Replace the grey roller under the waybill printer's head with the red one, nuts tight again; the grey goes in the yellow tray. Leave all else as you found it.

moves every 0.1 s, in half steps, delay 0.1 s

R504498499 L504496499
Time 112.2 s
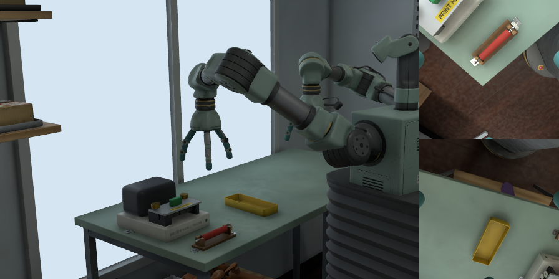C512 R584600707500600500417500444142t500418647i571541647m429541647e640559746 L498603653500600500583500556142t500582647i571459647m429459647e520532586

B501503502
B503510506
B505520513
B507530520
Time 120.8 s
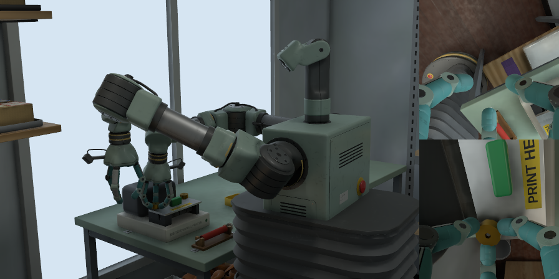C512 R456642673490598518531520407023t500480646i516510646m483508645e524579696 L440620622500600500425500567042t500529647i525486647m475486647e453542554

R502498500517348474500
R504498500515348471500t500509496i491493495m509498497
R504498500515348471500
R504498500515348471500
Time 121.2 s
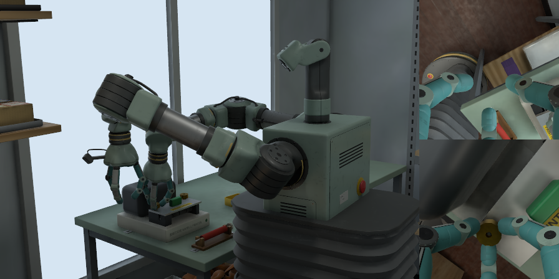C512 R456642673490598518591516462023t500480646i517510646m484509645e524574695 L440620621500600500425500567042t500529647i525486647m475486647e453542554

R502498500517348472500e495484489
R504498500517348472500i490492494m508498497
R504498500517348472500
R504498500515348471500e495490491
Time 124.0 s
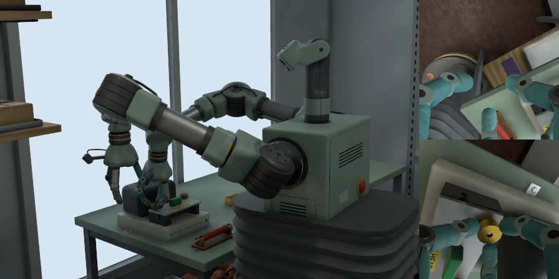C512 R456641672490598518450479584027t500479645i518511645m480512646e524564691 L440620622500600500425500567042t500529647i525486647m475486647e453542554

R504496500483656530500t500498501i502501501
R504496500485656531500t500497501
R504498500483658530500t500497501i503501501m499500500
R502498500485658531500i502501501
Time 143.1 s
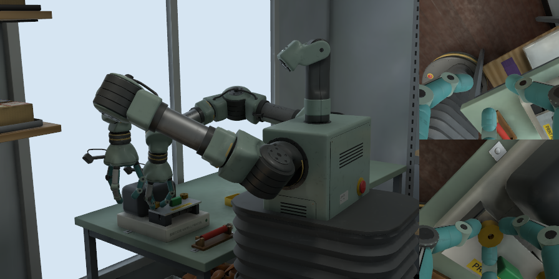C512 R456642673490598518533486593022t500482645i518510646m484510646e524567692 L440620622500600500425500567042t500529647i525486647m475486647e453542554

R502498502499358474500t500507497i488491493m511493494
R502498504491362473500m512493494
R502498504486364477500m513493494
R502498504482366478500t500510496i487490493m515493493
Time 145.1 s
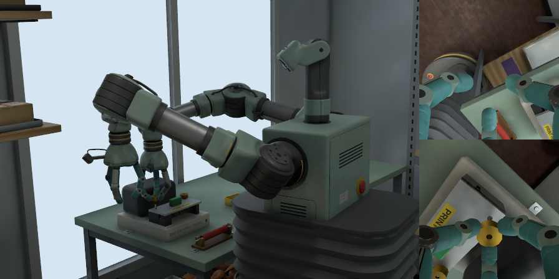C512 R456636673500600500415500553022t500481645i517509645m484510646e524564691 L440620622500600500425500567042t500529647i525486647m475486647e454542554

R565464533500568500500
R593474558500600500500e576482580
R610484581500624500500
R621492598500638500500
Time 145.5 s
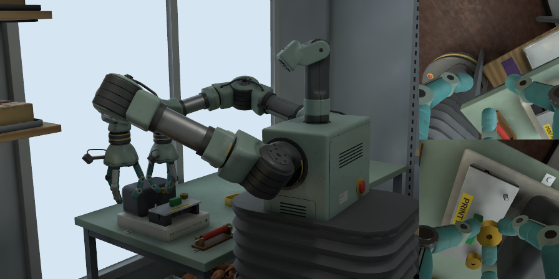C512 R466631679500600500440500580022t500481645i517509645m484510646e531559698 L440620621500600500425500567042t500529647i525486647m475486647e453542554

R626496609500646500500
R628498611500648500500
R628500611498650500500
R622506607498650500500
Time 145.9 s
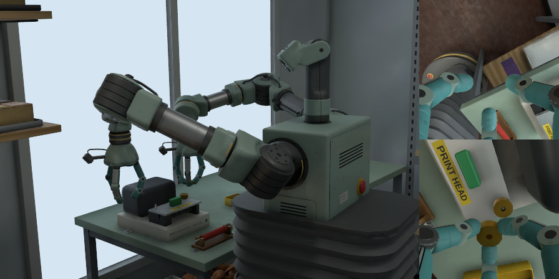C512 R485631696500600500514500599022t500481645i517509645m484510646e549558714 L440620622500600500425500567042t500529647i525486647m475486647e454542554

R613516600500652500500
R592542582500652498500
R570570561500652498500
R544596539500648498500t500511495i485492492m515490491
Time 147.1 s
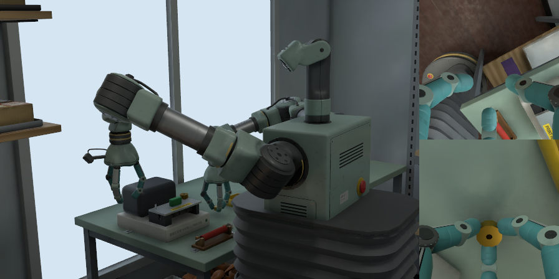C512 R505661715500600499593500464022t500481645i517509645m483509646e572581729 L440620622500600500425500567042t500529647i525486647m475486647e453542554

R502516498i490495496
hold
hold
hold
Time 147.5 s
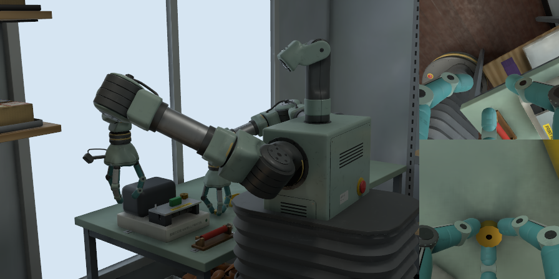C512 R505664715500600499593500464022t500481645i516510645m483509646e571583729 L440619622500600500425500567042t500529647i525486647m475486647e453542554

E491501
E467503
E433506
Rm511494495 E400510
E375512
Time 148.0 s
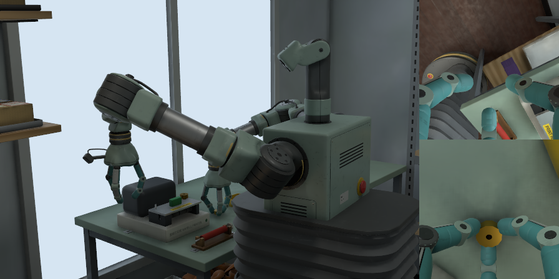C512 R505664715500600499593500464022t500481645i516510645m483509646e571583729 L440620622500600500425500567042t500529647i525486647m475486647e453542554

E363513
E367513
E387511
E419508
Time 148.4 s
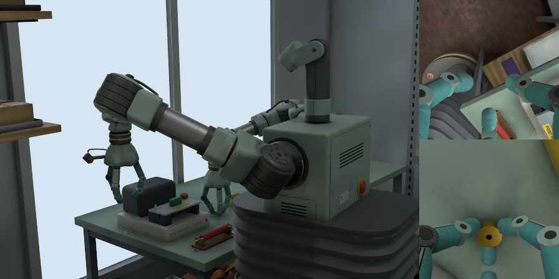C512 R505664715500600499593500464022t500481645i516510645m483509646e571583729 L440620622500600500425500567042t500529647i525486647m475486647e453542554

hold
hold
hold
hold
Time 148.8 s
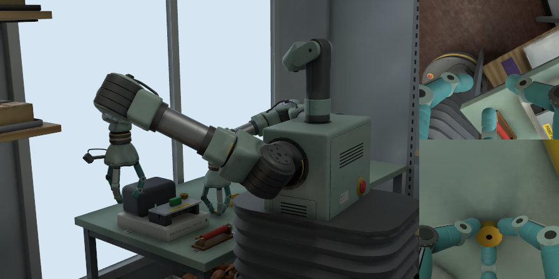C512 R505664715500600499593500464022t500481645i516510645m483509646e571583729 L440620622500600500425500567042t500529647i525486647m475486647e453542554

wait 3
Rt500504498i495497497m507497497
Rt500501500i499500500m501500500
Rt500499500i501501500m499501500
Rt500497500i502501500m498501500
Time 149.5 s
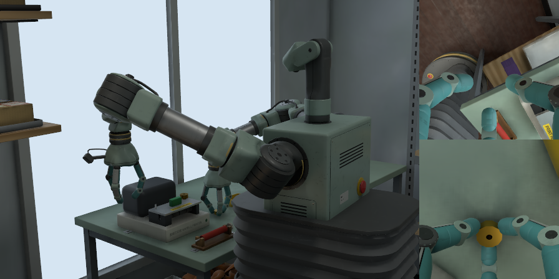C512 R505664715500600499593500464024t500480646i517510645m482510646e571583729 L440620622500600500425500567042t500529647i525486647m475486647e453542554

Rt500496500i503501500m497501500
hold
Ri502501500m497501500
Rt500499501i502501501m498502500
R501486499501502501500t500498501i502501501
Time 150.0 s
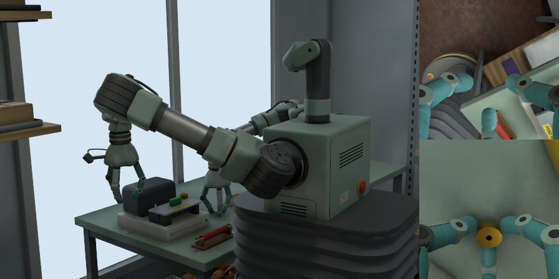C512 R505664716500600499593500464031t500476646i520511646m479511646e571583729 L440620622500600500425500567042t500529647i525486647m475486647e453542554

R501466499501504501500i502501501m499501500
R501444499501524501500
R501426499502558504500i501501500
R503418497500592506500
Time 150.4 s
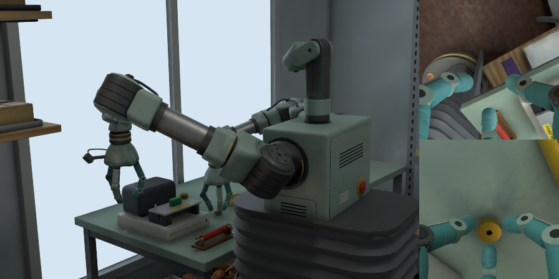C512 R505661716499600500592501461035t500475647i522512646m478513646e572581729 L440620622500600500425500567042t500529647i525486647m475486647e454542554

R501410499500620508500e520466502
R503408497499634510500
R501404499498642511500
R497410494495644512500
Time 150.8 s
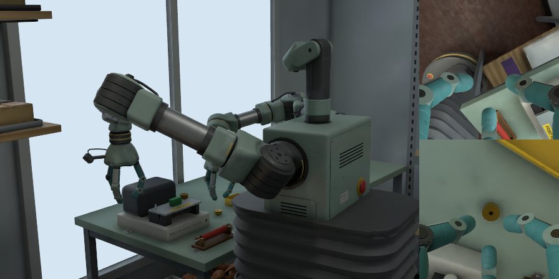C512 R505648716496600501557504418035t500475647i522513646m478513646e576576729 L440619622500600500425500567042t500529647i525486647m475486647e453542554

R489418488494644513500
R476434479491644513500
R460450467489646515500
R445466456488646516500
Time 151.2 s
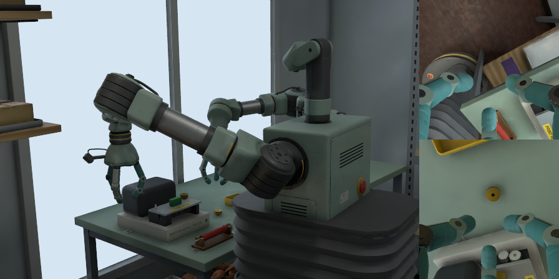C512 R503634714490599504473501404035t500475647i522513646m478513646e576573729 L440619622500600500425500567042t500529647i525486647m475486647e453542554

R434480445485646516500
R429492441484640518500
R429496441484632518500
R434500445484622518500e427548477
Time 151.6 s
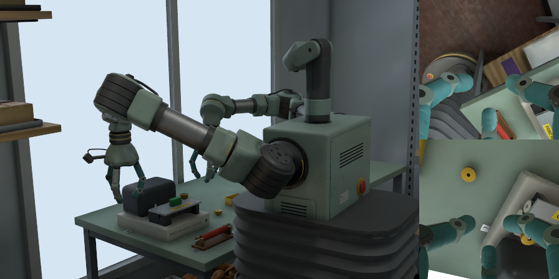C512 R494631707486599506419492442035t500475647i522513646m478513646e569576727 L440620622500600500425500567042t500529647i525486647m475486647e453542554

R441502452487604515500e425590473 Le497504506
R450508460486586512500e428626467
R457514467488574511500e428644457
R466528478489558509500e447632457
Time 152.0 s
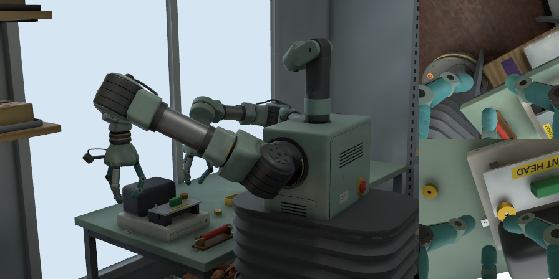C512 R484631699482598508402482499035t500475647i522513646m478513646e557587723 L440619622500600500425500567042t500529647i525486647m475486647e453542554

R477544487492538506500e467604465
R484554497e485576475
R490552502
R494540503501502501500
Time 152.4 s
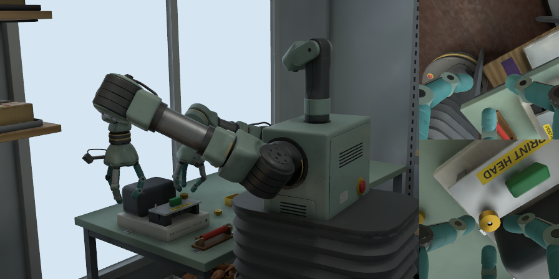C512 R479638697481598507405479525035t500475647i522513646m478513646e551606717 L440620622500600500425500567042t500529647i525486647m475486647e453542554

hold
R500508500
hold
Rt500499500
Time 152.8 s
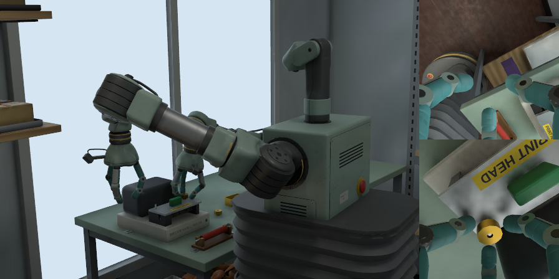C512 R478642697480598508406479525035t500475646i522513646m478513646e551608717 L440619622500600500425500567042t500529647i525486647m475486647e453542554

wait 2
Rt500504500i496498500m504498500
hold
Ri496498500m504498500
Rt500504500i496497500m504498500
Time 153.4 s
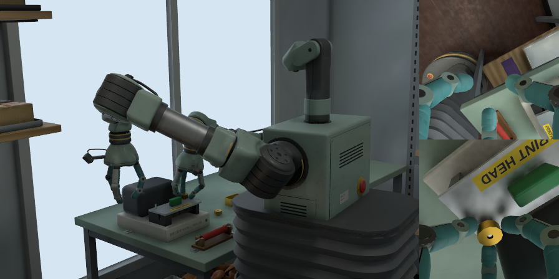C512 R478643697480598508406479525028t500479646i519511646m481511647e551609717 L440620622500600500425500567042t500529647i525486647m475486647e453542554

Rt500502499i496498498m504498498
Rt500505498i492495496m508495496
R501498499504476498500t500507496i490494494m511493494
R500498500514430494500t500508497i489494495m512493495
R500498500522388490500t500507497i490494495
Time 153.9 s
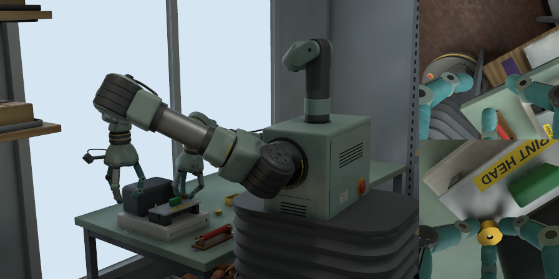C512 R478643697480598508404479520024t500481645i517510645m482509646e551608717 L440620622500600500425500567042t500529647i525486647m475486647e453542554

R500498500529362489500m512495494e505446515
R501498499529352489500
R501498499531348487500i492495496
R501498499531346487500
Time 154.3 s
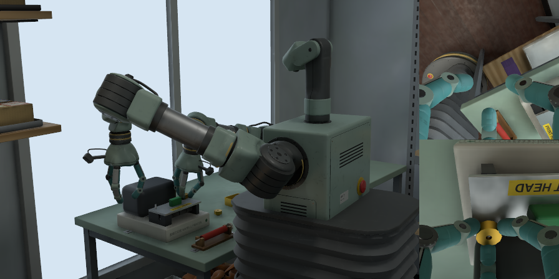C512 R478643697480598508415487449023t500480646i516509645m482509646e552600720 L440619622500600500425500567042t500529647i525486647m475486647e453542554

R501498499531344487500
R503498500531344487500
R503498500531344487500
R503498500532346488500
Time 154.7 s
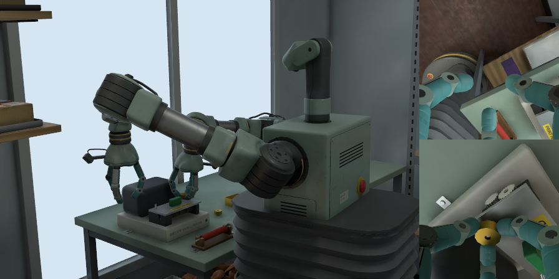C512 R478643697481598508471502404023t500480646i516509644m482508645e553594721 L440620622500600500425500567042t500529647i525486647m475486647e453542554

R500498500532346488500t500509496i493496498m511497495
R500498500532346488500
R500498500531344487500
R501498499531344487500t500510495i490495496m511495495
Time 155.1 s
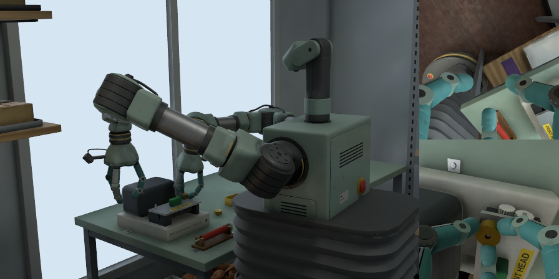C512 R478643697481598508552517416023t500480646i517509645m484509645e553587721 L440620622500600500425500567042t500529647i525486647m475486647e453542554

R501500499531344487500t500512495i488493495m512494495
R501500499532346488500t500513494i486492493m513493494e497478497
R501498499531348490500t500512494i487493494m511494495
R503498500531350490500t500512494i485492493m512492494
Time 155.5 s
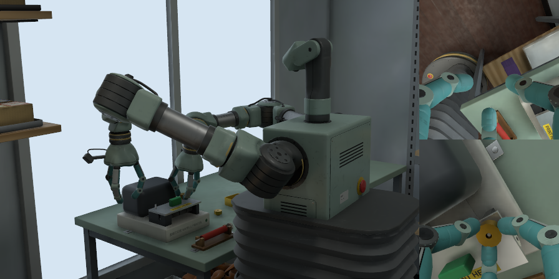C512 R478643697481598508597520486022t500481646i517509645m484509644e553580721 L440620622500600500425500567042t500529647i525486647m475486647e453542554

R503498500531348487500
R503498500531348487500t500512494m512492495
R501498499531346487500i485492492m512493495
R501500499532346488500
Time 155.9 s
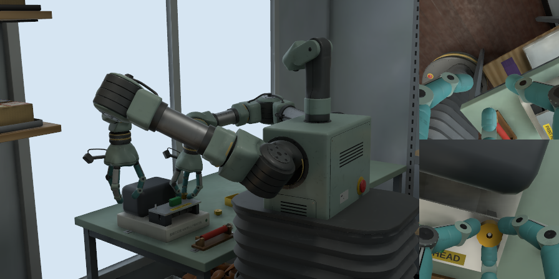C512 R478643697481598508569508572022t500481645i518510646m484509644e553574720 L440620622500600500425500567042t500529647i525486647m475486647e453542554

R501500499532344488500
R500500500532344488500
R500500500531344487500i484490490m512491494
R501498501531344487500
